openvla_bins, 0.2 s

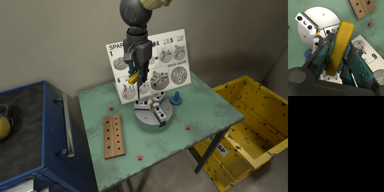R -18 -67 557, 1 70 71, -80 -42 43, 16. Camera 582, -4 -70 -71

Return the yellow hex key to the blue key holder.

145 118 130 128 85 84 1
